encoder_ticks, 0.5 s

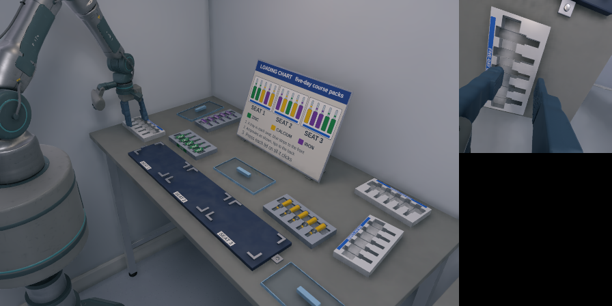R joints -23 42 107 0 31 -60, 521 207 51, 0 0 -100, -99 13 0, 55. Torso joints 252. Base. Camera -169 -1016 718, 62 59 -52, 69 -72 -1
1788,2529,3262,2052,2397,1365,55,252,0,0,2048

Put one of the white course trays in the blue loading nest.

1791,2579,3250,2056,2361,1356,45,252,0,0,2048
